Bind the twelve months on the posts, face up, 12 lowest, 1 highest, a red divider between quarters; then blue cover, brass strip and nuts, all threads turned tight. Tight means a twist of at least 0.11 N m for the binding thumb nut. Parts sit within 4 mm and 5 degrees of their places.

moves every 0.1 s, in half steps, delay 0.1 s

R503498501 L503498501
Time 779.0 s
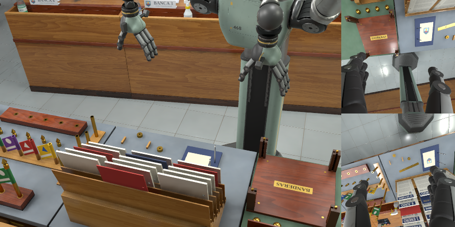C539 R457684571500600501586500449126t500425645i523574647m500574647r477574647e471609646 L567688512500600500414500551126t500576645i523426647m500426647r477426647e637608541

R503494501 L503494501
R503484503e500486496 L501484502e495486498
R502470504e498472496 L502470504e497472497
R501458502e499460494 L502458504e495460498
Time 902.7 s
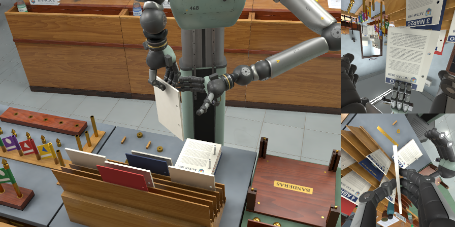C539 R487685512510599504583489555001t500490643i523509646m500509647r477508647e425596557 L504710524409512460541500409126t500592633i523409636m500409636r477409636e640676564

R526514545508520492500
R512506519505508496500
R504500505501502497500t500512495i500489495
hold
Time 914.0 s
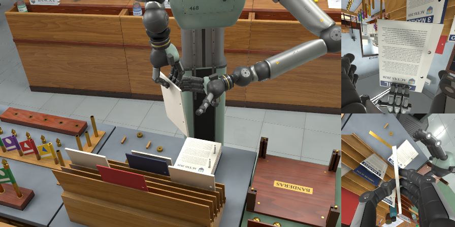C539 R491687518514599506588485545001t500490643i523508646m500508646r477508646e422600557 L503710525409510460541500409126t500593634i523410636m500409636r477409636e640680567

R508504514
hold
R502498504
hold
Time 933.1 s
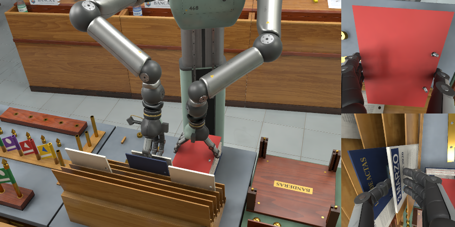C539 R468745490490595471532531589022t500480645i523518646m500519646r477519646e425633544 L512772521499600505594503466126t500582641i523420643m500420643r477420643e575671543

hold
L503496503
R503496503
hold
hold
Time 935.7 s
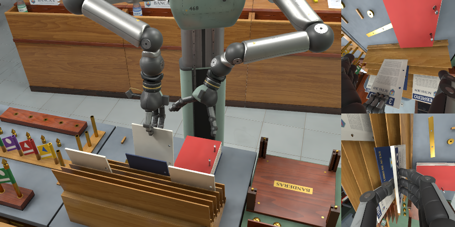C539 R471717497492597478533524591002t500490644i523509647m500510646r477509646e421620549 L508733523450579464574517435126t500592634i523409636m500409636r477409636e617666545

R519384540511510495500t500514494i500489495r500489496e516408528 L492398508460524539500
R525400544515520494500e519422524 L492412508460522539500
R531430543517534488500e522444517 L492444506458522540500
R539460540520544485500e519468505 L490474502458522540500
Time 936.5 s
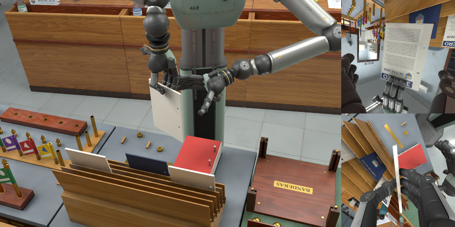C539 R486689514507600502577493563001t500491644i523509647m500510646r477510647e423600556 L504710524410516459542502409126t500592634i523409636m500409636r477409636e641680568

R529488533513540486500t500512494i500488494m500491496r500488494e487514501
R522492526511528489500
R513494514506516493500
R505498507
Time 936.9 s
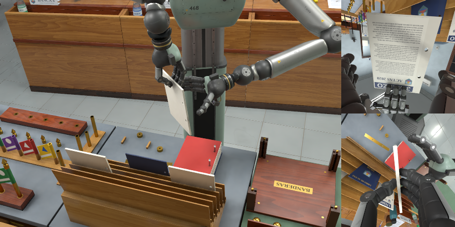C539 R491687520515599507588483544001t500491644i523509647m500510646r477509647e421601556 L504710525409512460541501409126t500592634i523409636m500409636r477409636e641682569

hold
R501498502500500500500
hold
hold
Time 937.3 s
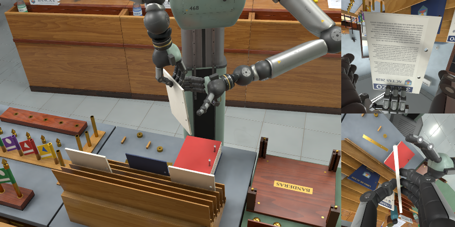C539 R492687519516598508589482543001t500491643i523509647m500509646r477509647e420602556 L504710524409512460541501409126t500592634i523409636m500409636r477409636e641682569

Rt500511495i500488494
hold
hold
hold
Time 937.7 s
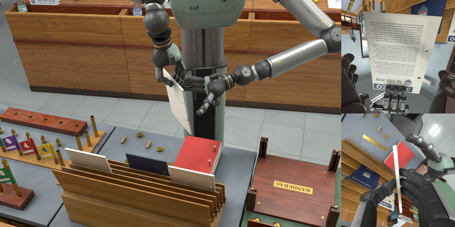C539 R492687520516598508589482543001t500491644i523509646m500509646r477509647e420602556 L504710525409512460541501409126t500592634i523409636m500409636r477409636e641682569

hold
L491500499
L481500495
R499498503 L470502491500498500500
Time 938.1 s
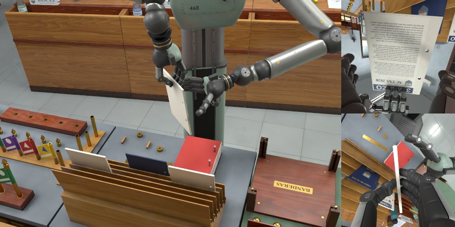C539 R492687520516598508589482543001t500491644i523509646m500509646r477509647e420602556 L502710524409512460541501409126t500592634i523409636m500409636r477409636e639683568

L464502487502496499500t500498501i500502501m500501501r500502501
L469502489t500495504i500505504m500505504r500505504
L478502494t500492506i500508506m500508506r500509506
R502498504 L488500498t500489507i500511507m500511507r500511507e486498488
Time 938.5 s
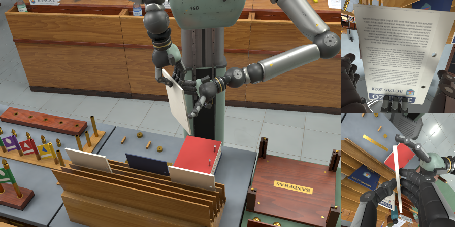C539 R491687519516598508589482543001t500491644i523509646m500509646r477509647e420602556 L495711521410513458542501409126t500589636i523413639m500413638r477413639e633685565

Lt500498502i500501501m500502501r500502501
Rt500511496i500487494r500488494 Lt500493503i500503501m500503501r500503501
Lt500487506i500505502m500505502r500505502
Lt500482508i500509504m500509504r500509504
hold
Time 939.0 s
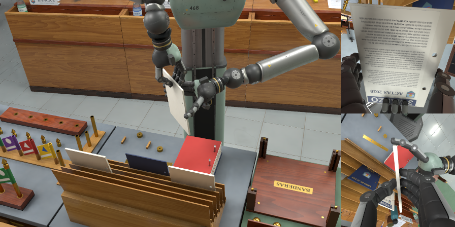C539 R491687520516598508589482543001t500490644i523508646m500509646r477509646e420602556 L495711521410512458542501409126t500582640i523418641m500418641r477418641e632685564

Lt500484506i500509504m500509504r500509504
Lt500484506m500509504
R502500504t500509497i500491496m500495498r500491496 L502498504i500509504r500509504
R502502504t500503499i500497499m500498499r500497499 L502500504
R502502504t500499500i500501500m500501500r500501500 L502502504
R501496502 L501502502499498498500
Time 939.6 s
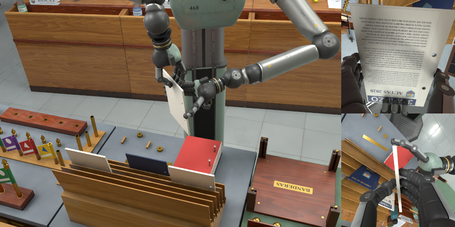C539 R491688520516598508589482543003t500489644i523509647m500509646r477509647e420602556 L495712521410512458542501409126t500581641i523419642m500419642r477419642e633685564

R501486502t500499500i500501500m500501500r500501500 L501504502501498497500
R497464499i500501500m500501500e508478508 L505512502508496492500
R496450495499498503500t500498500i500503500m500503500r500503500e515458515 L510526504517490484500
R501470476495492504500t500493500i500507500m500507500r500507500e531464502 L515540504527484476500
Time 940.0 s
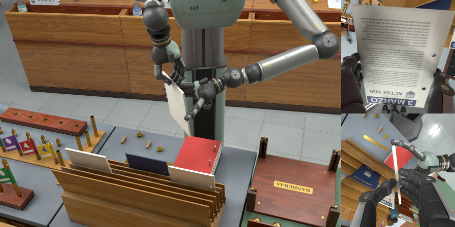C539 R491683519516598508588482543005t500488645i523510647m500510646r477510647e420600557 L496714521412518456545503411126t500581641i523419642m500419642r477419642e633685564

R508502453492484508500t500492500i500508500m500508500r500508500e548480480 L517552504536482467500
R515532424488474512500 L518560501540480466500
R520550400485468515500i500504500 L519562498541478463500
R524558392483464516500r500502500 L522564500541478463500
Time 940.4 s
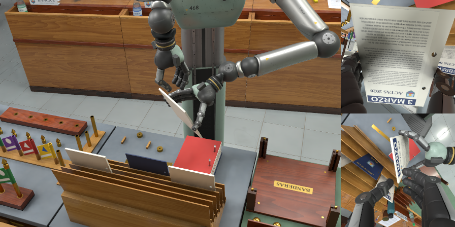C539 R493685506508600503582492557020t500481645i523518647m500518646r477518647e430595554 L499727522426549454559514420126t500581641i523419642m500419642r477419642e631681560

R524560392481462517500 L520560500541480463500
R521558396479462518500 L519560503539480464500
R520558394478462516500 L519560503541478463500
R522558393478462516500e581560457 L520562502543478462500
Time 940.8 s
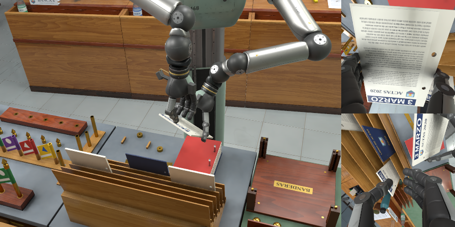C539 R497700479496599489560511579022t500480645i523519647m500519646r477519647e454602541 L505743521453581465576517438126t500581641i523419642m500419642r477419642e615677549

R522560393478462516500e576576459 L520564500542478460500
R521558402480466515500e568584465 L519564498542478460500
R517552419484472513500e556578474 L516564502541478463500e391478475
R513550453489482509500e536566482 L515558504538480466500e395464478
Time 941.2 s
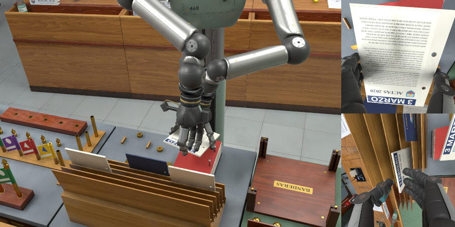C539 R501713457489596475537527589022t500480645i523519647m500519646r477519647e468617534 L509758521482597487589511456126t500581641i523419642m500419642r477419642e593674543

R506552484493490503500 L515550504533482471500t500486506i500510504m500510504r500510504e400466486
R503550503 L512532503522488480500e425476493
R501544508 L507514501511494489500e455484497
R504528509 L504504500505498496500
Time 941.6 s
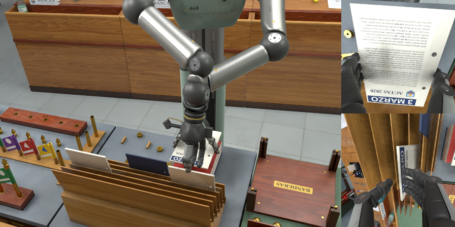C539 R502722455489595472532530590022t500480645i523519647m500519646r477519647e470624532 L512765521497600502594503466126t500582641i523419642m500419642r477419642e580670542

L503500503
R502500504
hold
hold
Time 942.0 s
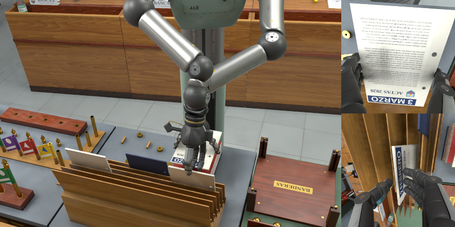C539 R502725456489595471532531589022t500480645i523519647m500519646r477519647e470626532 L512766521498600504594503466126t500582641i523419642m500419642r477419642e577669541

hold
hold
R502498504 L501498502
R502502504 L501500502498500501500
R502506504 L503504501e501494497
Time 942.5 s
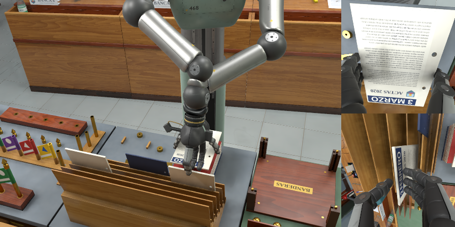C539 R502725456489595471533531589022t500480645i523519647m500519646r477519647e469626532 L512766521498600504594503466126t500582641i523419642m500419642r477419642e577669541

R502508504 L503508501498500501500e501490497
R502508504 L501508502499500503500e501490497
R502508504 L501508502
R502508504 L503508501
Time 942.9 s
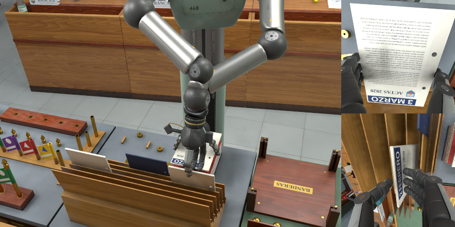C539 R502727456489595471533531589022t500480645i523519647m500519646r477519647e470627532 L512768521497600503594504466126t500582641i523419642m500419642r477419642e578667541

R501508502 L502508504
R501508502 L501508502
R502506504 L501506502
R502504504 L501504502
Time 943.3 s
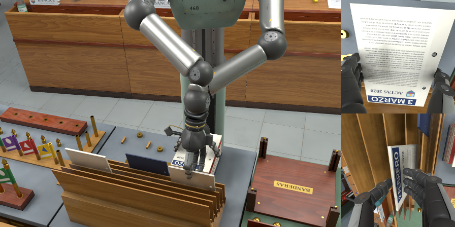C539 R502730455489595471533531589022t500480645i523519647m500519646r477519647e470629532 L512770521497600503594504466126t500582641i523419642m500419642r477419642e577668541

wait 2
L502498504
hold
Rt500502500i500498500m500498500r500497500 L502500504
Rt500505500i500495500m500496500r500495500 L501506502
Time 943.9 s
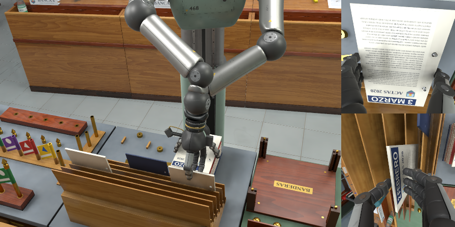C539 R502730455489595471533531589022t500480645i523519647m500519646r477519647e471630532 L512771521497600503594504466126t500582641i523419642m500419642r477419642e577669541

Rr500495500 L501512502
Rt500504500i500495500m500496500r500495500 L502518504
Rt500505500i500495500m500496500r500495500 L502518504t500491504i500506503m500506503r500506503
Ri500495500m500496500r500495500 L501514502t500498501i500501501m500501501r500501501
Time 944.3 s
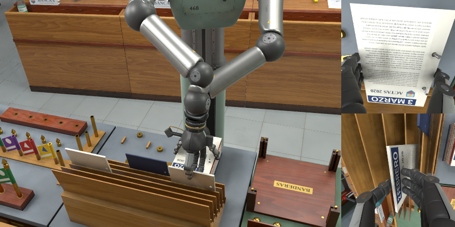C539 R502730455489595471533531589013t500484645i523514647m500515646r477514647e471630532 L512775521497600503594504466126t500582641i523419642m500419642r477419642e576671542

Rt500505500i500495500m500496500r500495500 L501508502t500501500i500499500m500499500r500499500
Rt500499500i500498500m500496500r500499500 Lt500501499i500499499m500499499r500499499
Ri500500499m500496501
Rm500495500 Lt500501499i500499499m500499499r500499499
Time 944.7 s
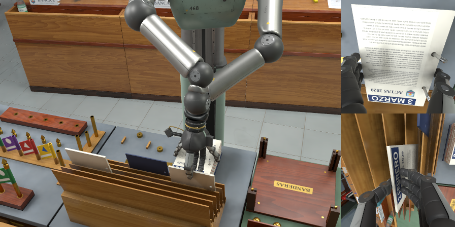C539 R502730456489595471533531589008t500486645i523511647m500511646r477511647e471630532 L512777521497600503594504466126t500584640i523418642m500418642r477418642e575672543

Rt500506498i500497499m500499499r500496499 L501488502497502503500t500504497i500496497m500496497r500496497
Rt500513495i500493498m500496497r500493497 L500468504489506509500t500508494i500493495m500493495r500493495
R500496504t500519492i500490497m500493496r500490496 L500442504479510518500
R502488506500500500500t500519491m500491496r500490496 L499414507470516526500i500495497m500495497r500495497
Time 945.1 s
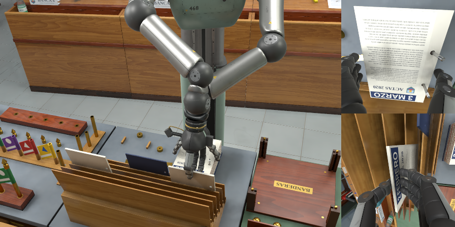C539 R502730456489595471533531590007t500486645i523510646m500510647r477510647e471630532 L512774521494600499593505464126t500586638i523415639m500415639r477415639e580671542

R505470511502500499500t500517492i500491496 L496394510464520533500i500497498r500497498
R506438519504500498500i500490496r500490496 L494386511463522535500t500502499m500498499e609460501
R507406527504500498500 L492384512461524536500e604462510
R508386534506500499500 L490384513461524536500e602472520
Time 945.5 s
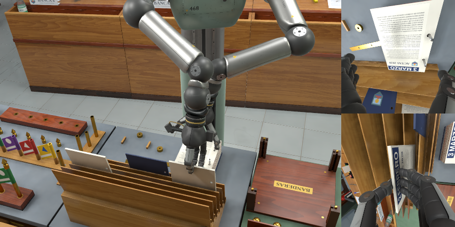C539 R503724457490596473533528590004t500488644i523509646m500509646r477509647e469625532 L510753522470593477585515449126t500591634i523410636m500410636r477410636e602663540

R509376535510500498500 L492386512461522536500e602484530
R511374537510500498500 L492386508459522537500e597490539
R509378542509504496500 L491392508459524537500
R501392558512512493500t500513494i500489495m500491496r500490496e495426530 L491404508459524537500
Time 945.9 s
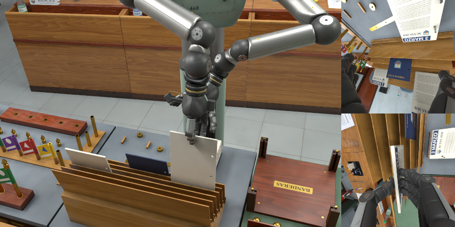C539 R506696465492598480533522592002t500490643i523509646m500509646r477509646e466606537 L508724523440569459569517429126t500592633i523409635m500410636r477410636e628658548

R489416576516522491500e481426536 L488422507459524537500
R474458598517536488500e450444535 L487454505459524537500
R463492612517546484500e414474528 L488482503460522539500
R457514618519550483500e399494528 L489500500461520536500
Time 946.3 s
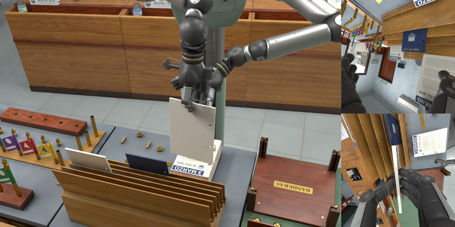C539 R504681483497600491552509585001t500490643i523509646m500509646r477509647e454594545 L505710524419538456551510415126t500592633i523409635m500409636r477410636e640668560

R455520619519552483500e393504530 L490506502467516529500
R457522618519554483500e390518534 L494504502477510518500
R460520615519550483500e391532536 L497502503487506510500
R468516594516540487500e413534531
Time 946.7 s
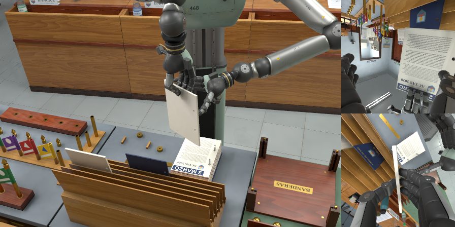C539 R496685505507600501578494563001t500490643i523509646m500509646r477509647e436595551 L504710524410515459542501409126t500592633i523409635m500410636r477410636e640675564

R481510567511528491500t500511495i500489495e440524523 L499500503499500503500
R492506536507516495500
R499502513
R502500504502502499500
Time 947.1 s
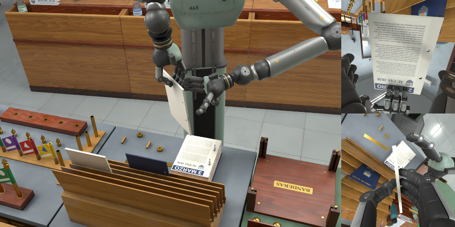C539 R491687520515599507589483543001t500490643i523508646m500509646r477509647e421600557 L503710525409512460541500409126t500592633i523409635m500410636r477410636e640676564

hold
hold
hold
hold
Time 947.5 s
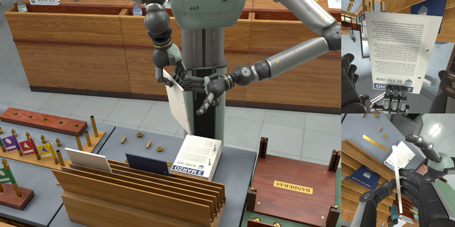C539 R492688520515598508589483542001t500490643i523508646m500509646r477509647e421600557 L504710524409512460541500409126t500592633i523409635m500410636r477410636e640676564

hold
hold
Rt500511496i500488495r500489495 L499500503
hold
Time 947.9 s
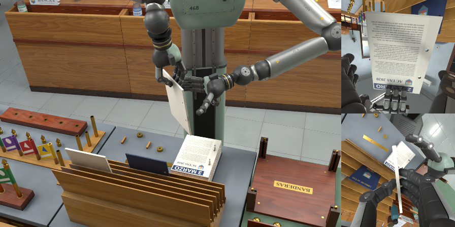C539 R492688520516598508589483542001t500490643i523508646m500509646r477509647e421600557 L503710525409512460541500409126t500592633i523409635m500410636r477410636e640676564

hold
L493500499
L482500494500498500500
L471502488
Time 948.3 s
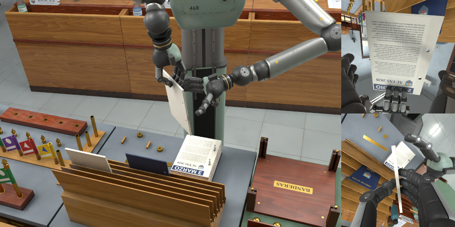C539 R492688520515599508589483542001t500490644i523508646m500508646r477509647e421600557 L502711524409512460541500409126t500592633i523409635m500410636r477410636e639677564

L466504486499496498500i500501501m500502501r500501501
L469504487499496498500t500497503i500505504m500505504r500504504
L477502492t500493505i500508506m500508506r500507506
L490500498500498500500t500490507i500511507m500511507r500510507
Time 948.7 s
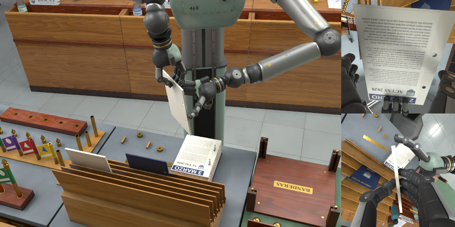C539 R491688520516598508589483542001t500490644i523508646m500508646r477509647e421600557 L495712521410513457543500410126t500592634i523411637m500412638r477411637e633680560

Lt500489507i500505503m500505503r500507504
Lt500497503i500505503m500505503r500507504
Lt500499500i500501500m500501500r500503501
Lt500493503i500505502m500506502r500506502
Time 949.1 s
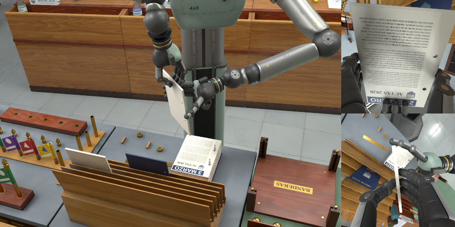C539 R492687520516599508589483542001t500490644i523508646m500508646r477508647e421600557 L495712521411513457543500410126t500586639i523418642m500419642r477419643e631680560

Lt500484507i500508504m500509504r500509504
Lt500482508i500509504m500510504r500510504
Rt500511496i500488494 L501498502m500509504
R502498504t500508497i500491495m500494497r500492496 Lt500483507i500509504m500510504r500510504
R502502504t500503499i500497499m500498499r500497499 L501500502
